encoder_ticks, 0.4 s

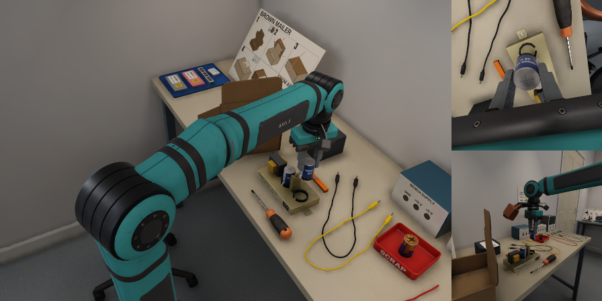R joints -43 -7 107 -1 81 -62, 446 349 964, 0 -2 -100, -97 -25 1, 34. Base. Camera 160 -434 1703, 6 76 -65, 100 -8 0
1564,1968,3260,2039,2972,1346,34,0,0,2048

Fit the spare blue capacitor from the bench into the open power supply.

1561,1977,3327,2050,2885,1245,0,0,0,2048
